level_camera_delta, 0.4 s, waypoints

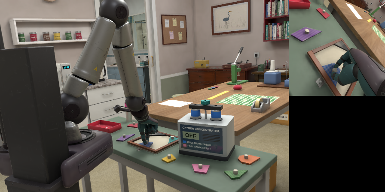R -26 420 1087, -1 100 0, 37 1 93, 5, tips 15 32 124, 16 61 126, 7 44 67, -10 41 59, -21 41 54. Camera 451, -2 19 98, 100 8 0

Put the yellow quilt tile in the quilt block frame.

R501481497500500500508t500496500i500505499m500501504r500499505l500500503
